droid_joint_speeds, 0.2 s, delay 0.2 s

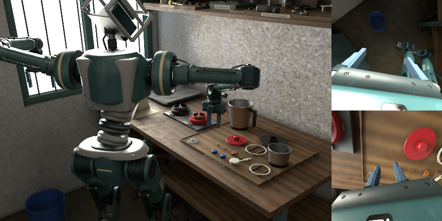R joints 83 91 -108 125 -105 69 54, 300 -388 86, 0 0 -100, -30 -96 0, 36. L joints 56 131 -56 129 111 -82 13, 195 475 285, -1 0 -100, 17 -99 0, 110. Torso joints 398. Base. Camera -1211 -536 779, 90 23 -38, 24 -97 -3

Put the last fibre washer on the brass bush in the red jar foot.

[0.15, 0.70, -0.41, -0.03, -0.13, -0.19, -0.18, 0.67, 0.00, -0.01, -0.08, 0.03, -0.06, 0.07, 0.01, 0.00, 0.024, 0.000, 0.000, 0.00]
